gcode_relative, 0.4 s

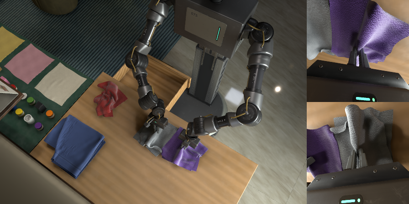R 565 -9 861, 24 12 -97, 2 -99 -11, 9. L 565 173 861, 24 -12 -96, 3 99 -12, 9. Base. Camera 1091 356 2482, -37 -27 -89, -54 84 -3

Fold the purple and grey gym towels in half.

T1 G91 G1 X-2.0 Y19.5 Z34.1 A7.4 B2.4 C1.9 S5.1
T2 G91 G1 X-1.5 Y-18.9 Z34.3 A-7.5 B2.9 C-2.0 S5.5
